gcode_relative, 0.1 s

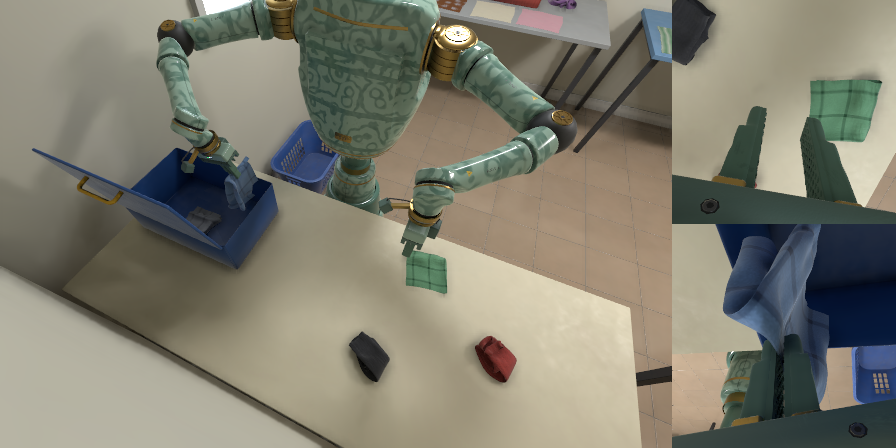R 409 -245 259, -20 22 -95, 1 -97 -22, 3. L 451 318 293, 8 0 -100, -100 0 -8, 27. Base. Camera 880 306 960, -51 -23 -83, -42 91 1

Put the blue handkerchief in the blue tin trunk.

T1 G91 G1 X0.3 Y-0.2 Z-9.4 A0.5 B0.0 C-0.2 S1.6
